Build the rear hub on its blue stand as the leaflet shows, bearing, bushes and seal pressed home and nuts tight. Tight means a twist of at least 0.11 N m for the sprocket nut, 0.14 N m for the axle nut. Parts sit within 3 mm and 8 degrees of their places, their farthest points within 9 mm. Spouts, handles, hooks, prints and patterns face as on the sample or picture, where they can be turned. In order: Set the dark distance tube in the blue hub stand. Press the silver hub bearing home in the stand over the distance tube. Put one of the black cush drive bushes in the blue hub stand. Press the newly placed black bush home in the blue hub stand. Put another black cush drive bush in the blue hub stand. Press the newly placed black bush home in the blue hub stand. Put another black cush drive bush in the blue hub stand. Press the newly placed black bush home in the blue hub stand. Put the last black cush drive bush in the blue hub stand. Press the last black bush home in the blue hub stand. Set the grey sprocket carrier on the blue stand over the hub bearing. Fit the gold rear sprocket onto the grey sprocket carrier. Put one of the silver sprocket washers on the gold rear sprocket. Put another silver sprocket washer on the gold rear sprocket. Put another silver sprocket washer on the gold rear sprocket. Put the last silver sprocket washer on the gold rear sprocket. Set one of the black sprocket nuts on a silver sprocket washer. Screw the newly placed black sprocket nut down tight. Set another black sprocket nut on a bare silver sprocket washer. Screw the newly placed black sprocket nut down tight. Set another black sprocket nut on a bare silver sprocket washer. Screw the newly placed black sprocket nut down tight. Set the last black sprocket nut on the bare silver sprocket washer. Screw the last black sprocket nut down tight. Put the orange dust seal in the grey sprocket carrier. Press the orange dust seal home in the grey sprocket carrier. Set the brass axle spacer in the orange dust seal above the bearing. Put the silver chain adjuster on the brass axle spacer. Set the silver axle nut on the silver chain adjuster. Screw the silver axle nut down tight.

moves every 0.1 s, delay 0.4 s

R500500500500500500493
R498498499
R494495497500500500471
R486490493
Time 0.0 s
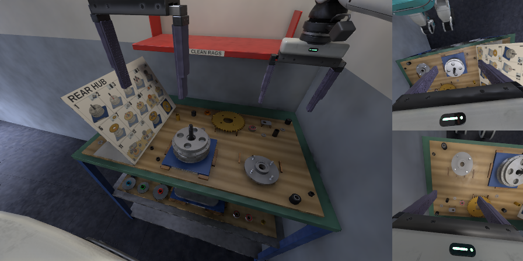C542 R570561346500600500406500535128e573508272 L478536321500600500406500534128e411484290 E520542

R478485489500500500460
R471480486500500500471
R465477484500500500465
R463476483
R463476482e487481490
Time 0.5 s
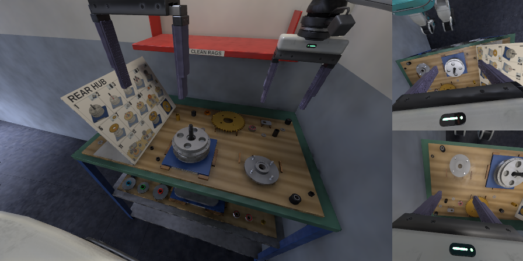C542 R564557343500600500406500535077e574503269 L478536321500600500406500534128e411484290 E520542

R463480482e487482491
R465487483500500501490e490486492
R469494486e492491494
R475498488e493493497
R482500492
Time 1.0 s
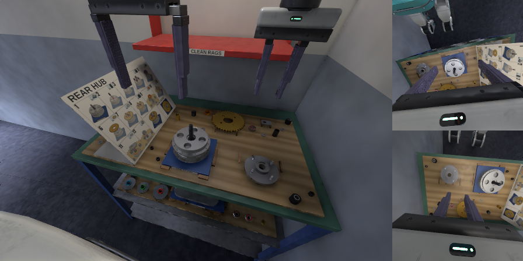C542 R544545334501600500406501535042e568492264 L478536321500600500406500534128e411484290 E520542

R489501495
R495501497
R499500499499500500500
hold
hold
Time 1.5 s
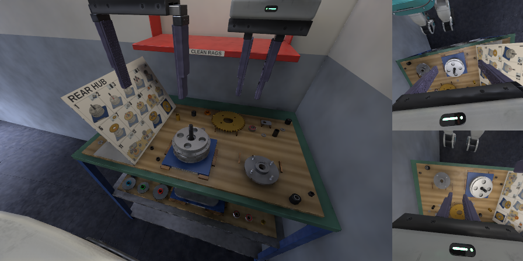C542 R532543328500600501406500535032e565489262 L478536321500600500406500534128e411484290 E520542

L500499500
R500495500e500494500 L500494500e500494500
R500486500e500485500 L500486500e500485500
R500480500e500479500 L500480500e500480500
R500480500e501479500 L500480500e500479500
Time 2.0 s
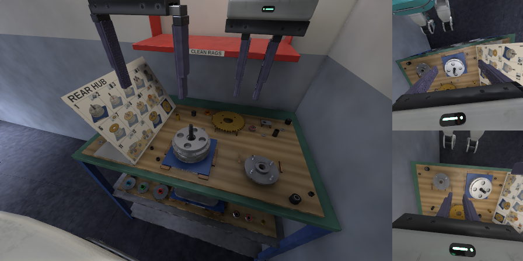C542 R531543328500600500406500535032e565489262 L478536321500600500406500534128e411484290 E520542

R500484501e501483500 L500485500e500483500
R500492501 L500492500
L500498500
hold
hold
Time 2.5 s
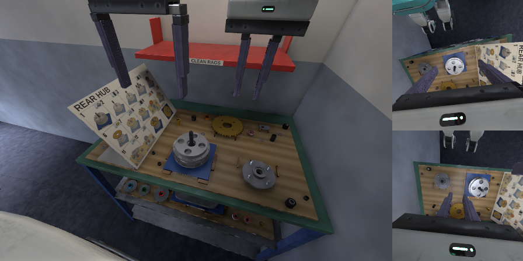C542 R531543328500600500406500535032e565489262 L478536321500600500406500534128e411484290 E520542

hold
B495500500
B486500500
B474500500
B463500500
B454500500
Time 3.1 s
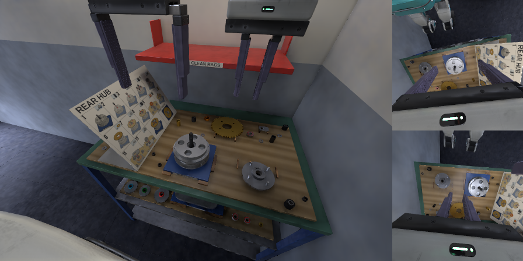C542 R531543328500600500406500535032e564489261 L478536321500600500406500534128e411484289 E520542

B447500500
B441500500
B437500500
B436500500
B438500500
